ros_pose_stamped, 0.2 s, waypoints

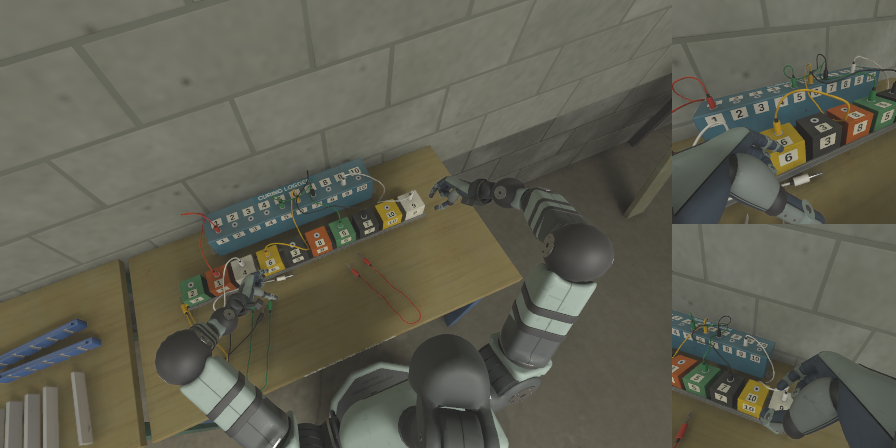R 506 -306 1074, 7 57 -82, 99 -14 -1, 15, tips 13 20 104, 12 59 106, 6 36 62, -8 34 55. L 522 205 899, 1 -65 -76, -100 -2 0, 55, tips 13 7 104, 13 -85 105, 6 -37 62, -8 -34 55. Base. Camera 119 78 1915, 45 -11 -89, -36 -93 -6
right_pose: {position: {x: 0.5056, y: -0.3056, z: 1.0741}, orientation: {x: -0.719, y: -0.626, z: -0.226, w: 0.202}}
right_gripper: {position: 0.0153}
right_thumb: {thumb_x: 0.0125, thumb_y: 0.0198, thumb_z: 0.1044}
right_index: {index_x: 0.0125, index_y: 0.0593, index_z: 0.1055}
right_middle: {middle_x: 0.0056, middle_y: 0.0361, middle_z: 0.0618}
right_ring: {ring_x: -0.0084, ring_y: 0.0339, ring_z: 0.0553}
left_pose: {position: {x: 0.5219, y: 0.2051, z: 0.8995}, orientation: {x: 0.670, y: -0.657, z: 0.246, w: 0.241}}
left_gripper: {position: 0.0550}
left_thumb: {thumb_x: 0.0125, thumb_y: 0.0067, thumb_z: 0.1044}
left_index: {index_x: 0.0129, index_y: -0.0851, index_z: 0.1051}
left_middle: {middle_x: 0.0057, middle_y: -0.0367, middle_z: 0.0620}
left_ring: {ring_x: -0.0082, ring_y: -0.0340, ring_z: 0.0553}
base: {forward: 0.0000, left: 0.0000, turn_left: 0.000}

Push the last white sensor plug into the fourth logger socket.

right_pose: {position: {x: 0.5055, y: -0.3057, z: 1.0742}, orientation: {x: -0.719, y: -0.626, z: -0.226, w: 0.201}}
right_gripper: {position: 0.0151}
right_thumb: {thumb_x: 0.0125, thumb_y: 0.0192, thumb_z: 0.1048}
right_index: {index_x: 0.0124, index_y: 0.0590, index_z: 0.1055}
right_middle: {middle_x: 0.0056, middle_y: 0.0362, middle_z: 0.0620}
right_ring: {ring_x: -0.0084, ring_y: 0.0342, ring_z: 0.0551}
left_pose: {position: {x: 0.5237, y: 0.1890, z: 0.8613}, orientation: {x: 0.661, y: -0.661, z: 0.252, w: 0.250}}
left_gripper: {position: 0.0547}
left_thumb: {thumb_x: 0.0126, thumb_y: 0.0060, thumb_z: 0.1046}
left_index: {index_x: 0.0129, index_y: -0.0845, index_z: 0.1051}
left_middle: {middle_x: 0.0057, middle_y: -0.0367, middle_z: 0.0621}
left_ring: {ring_x: -0.0082, ring_y: -0.0343, ring_z: 0.0546}
